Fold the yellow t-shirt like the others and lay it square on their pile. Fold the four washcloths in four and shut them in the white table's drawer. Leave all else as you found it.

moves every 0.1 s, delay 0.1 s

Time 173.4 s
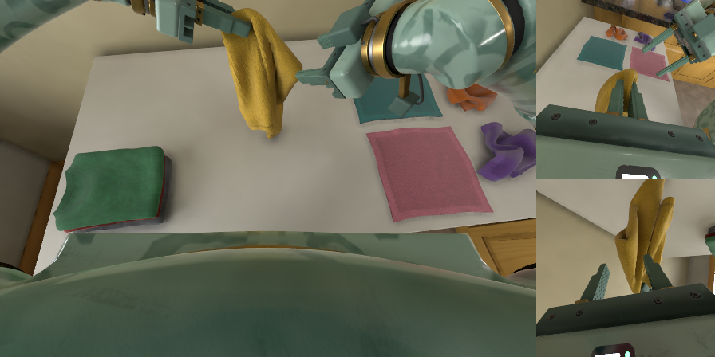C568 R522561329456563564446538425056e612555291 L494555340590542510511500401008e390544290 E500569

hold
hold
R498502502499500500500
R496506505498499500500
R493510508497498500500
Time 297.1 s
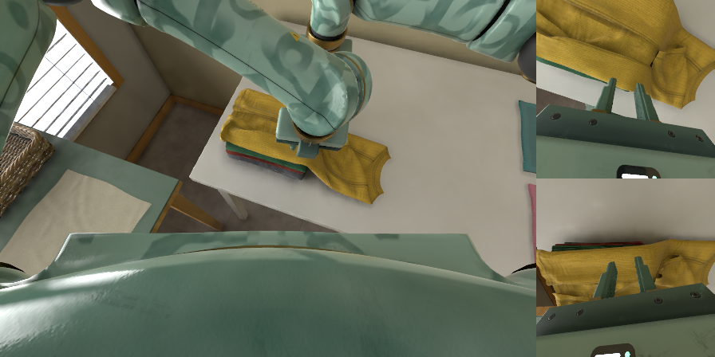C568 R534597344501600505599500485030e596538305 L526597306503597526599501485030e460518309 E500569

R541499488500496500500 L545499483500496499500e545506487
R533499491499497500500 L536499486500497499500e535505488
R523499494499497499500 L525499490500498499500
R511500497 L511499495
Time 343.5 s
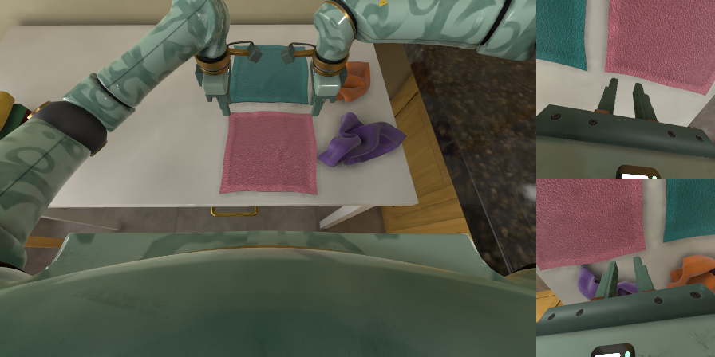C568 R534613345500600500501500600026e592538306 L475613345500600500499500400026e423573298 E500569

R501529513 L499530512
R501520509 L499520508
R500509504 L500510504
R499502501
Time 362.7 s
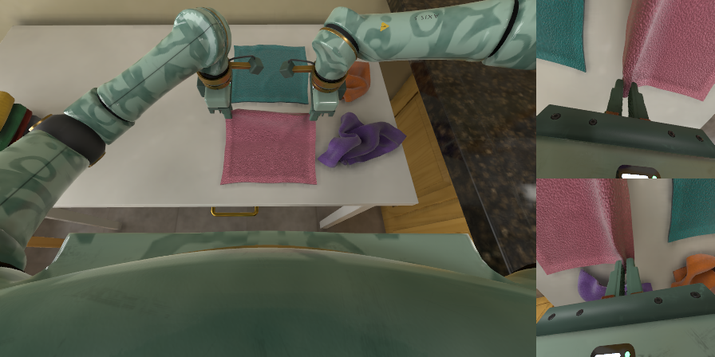C568 R534609337500599512501488599006e599534303 L476609338500599512499512401010e416573295 E500569

R499489472505500500500 L499488472505500500500
R499495470505500499500 L499494470505500500500e487500493
R500500470505500499500 L499500469505500500500e490505491
R499506471505500500500 L500507470504500500500
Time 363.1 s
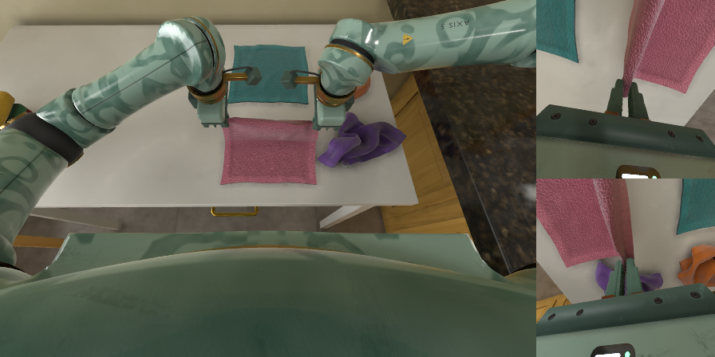C568 R534605325501598519501481598006e602532302 L475605326500598520499520402010e410573292 E500569

R500512472505500500500 L499512472505500500500
R500517475505500500500 L499517476505499500500
R499522479505500500500 L499522479505499500500
R499526484505500500500 L499526484505500500500
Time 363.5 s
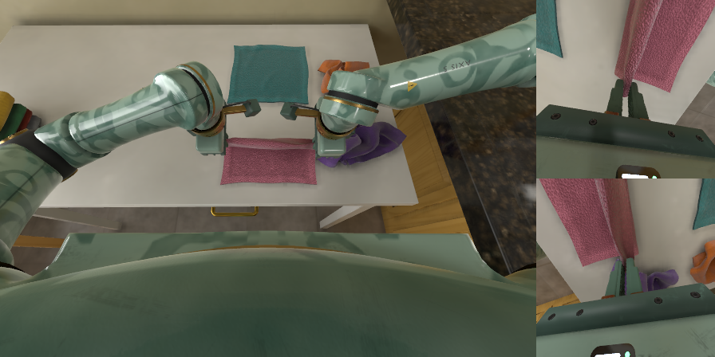C568 R534611314501596527501473596005e602537302 L475611315500596527499527404010e407579286 E500569

R500527489504500500500 L499527488505500500500e498524475
R500522493504500500500 L500523493504500500500
R500516496 L500516497503500500500
R500508498 L500508499
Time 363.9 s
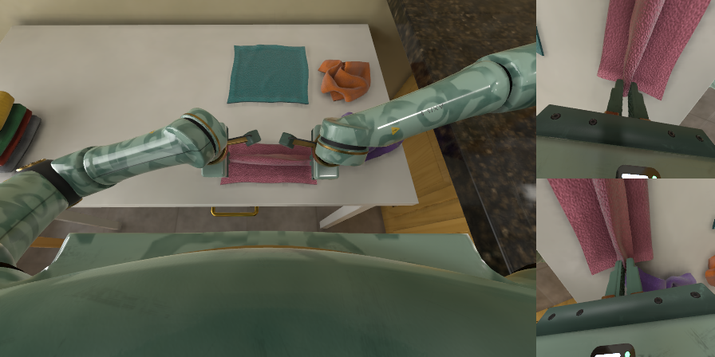C568 R534621310501594533501467594005e599544303 L475621310500594533499533406010e406586278 E500569

hold
R500500500501500500500
L499500500
hold
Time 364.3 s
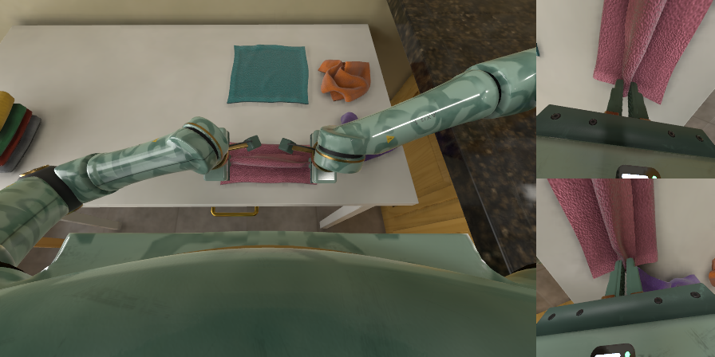C568 R534623309501594534501466594005e599544303 L475623310500594534499534406010e406586277 E500569

hold
R501497500496500500540 L500497500496500500536
R501495501492499500500 L501494500492500500500
R501495501488499500500 L501494500488500500500
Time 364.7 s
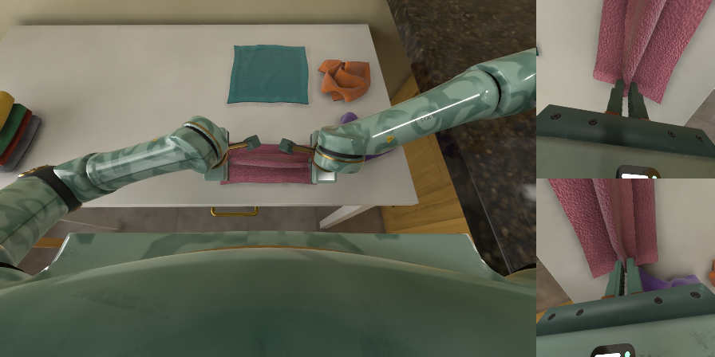C568 R534622310501595530501470595035e600543302 L475622311500595531499531405029e407585279 E500569

R500497500485500501500 L501497499485500500500
R500502498483501501500 L501502498483500500500
R500507495484500500500 L501507495484500500500
R500506489489500500500 L500507489488501500500
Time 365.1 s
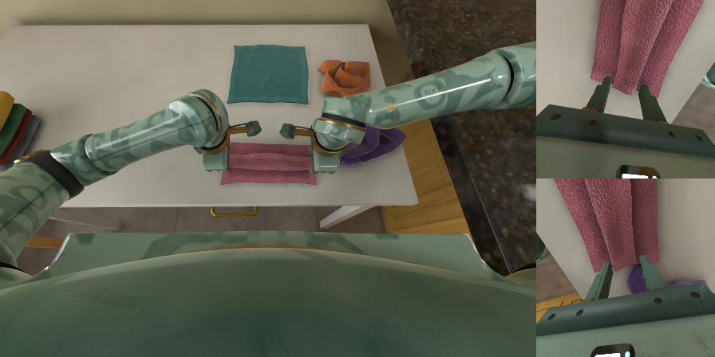C568 R534622309500600508501492600045e602543301 L475622310500600509499509400046e408582284 E500569

R500504483494500500500 L499504483494500500500
R500502478 L499502478498500500500e496504493
R500501475499500500500 L500501476e496505492
R500500475 L500500475e496503493
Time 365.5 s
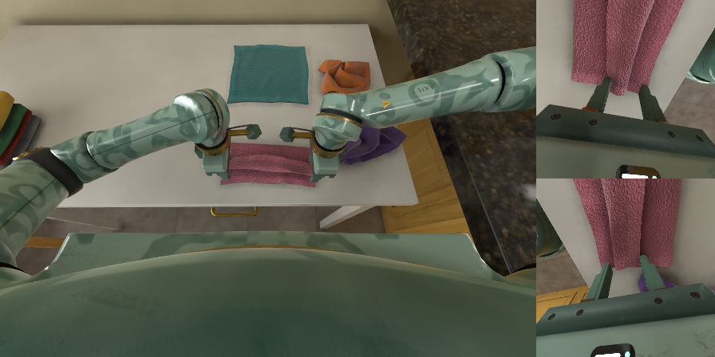C568 R534624302500600500501500600045e602545301 L475624302500600500499500400046e407583282 E500569

R500500475 L500500475
R500500475 L500500475
R500499476 L500500476
R500495479 L500495479
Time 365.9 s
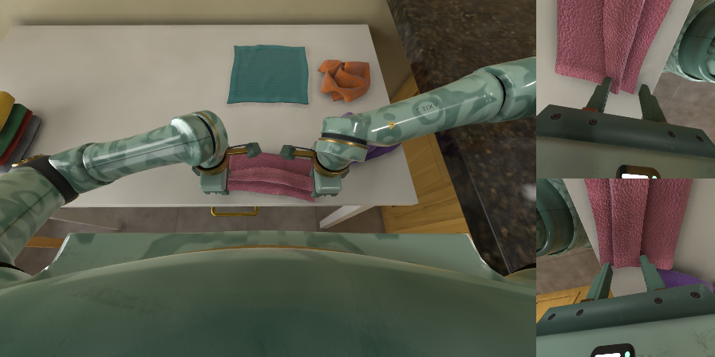C568 R534624291500600500501500600045e602547301 L475624292500600501499501400046e405583280 E500569

R500489483 L500489483
R500482491 L500482491
R500478497 L500477498
R500476503 L501476503e501483517
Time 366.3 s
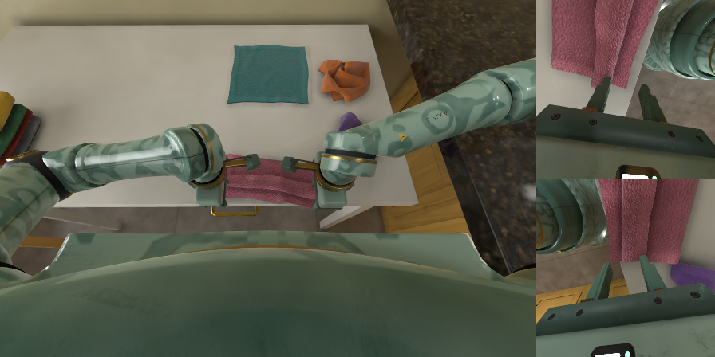C568 R534618286500600500501500600045e602544301 L475619286499600501499501400046e405578285 E500569

R500477506 L501477506e502485514
R500483507 L500482507e501487511
R500489506 L500488506e500490508
R500494504 Le499495504
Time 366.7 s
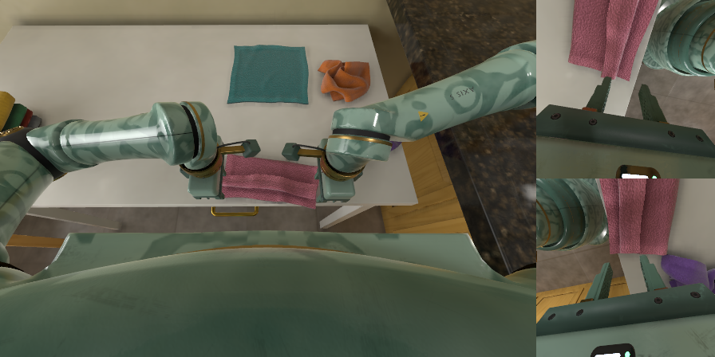C568 R534610288500600500501500600045e603539301 L475610289499600500499500400046e406573290 E500569

L500498501500500499500
hold
hold
R498501502500501500460 L503501504500501500460
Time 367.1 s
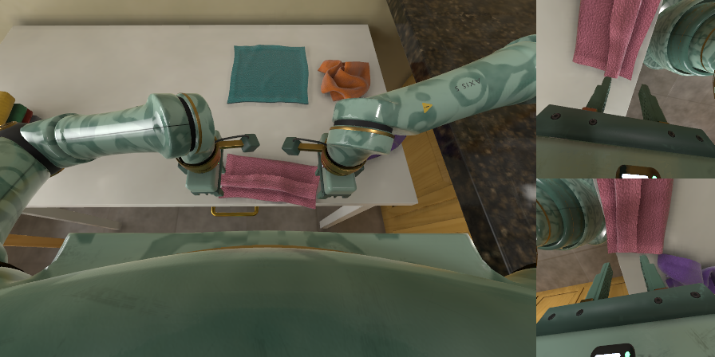C568 R534609289500600500501500600045e603538301 L475609289500600500499500400046e405572290 E500569

R496502506500502500460 L506502509500502500460
R494505510499503500460 L508505514499503500468
R493507512499504500487 L510507516499504501500
R492509513499505500500 L511509517499505500500
